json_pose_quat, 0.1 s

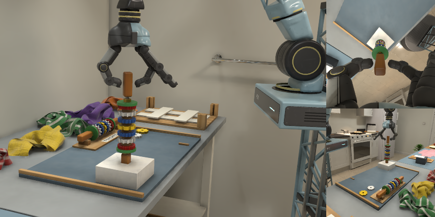R 609 235 1069, 0 0 -100, -94 -33 0, 37, tips 0 -31 157, 30 124 157, 0 29 160, -30 124 158. Camera 495 1294 1243, 1 -98 -22, -100 -2 4
{"arm": {"position": [0.609, 0.235, 1.069], "rotation": [0.002, 0.815, -0.580, 0.001], "gripper": 0.037, "thumb": [0.000, -0.031, 0.157], "index": [0.030, 0.124, 0.157], "middle": [0.000, 0.029, 0.160], "ring": [-0.030, 0.124, 0.158]}}

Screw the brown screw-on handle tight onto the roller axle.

{"arm": {"rotation": [0.002, 0.815, -0.579, 0.001], "gripper": 0.036, "thumb": [0.000, -0.030, 0.157], "middle": [0.000, 0.028, 0.160], "ring": [-0.030, 0.125, 0.158]}}
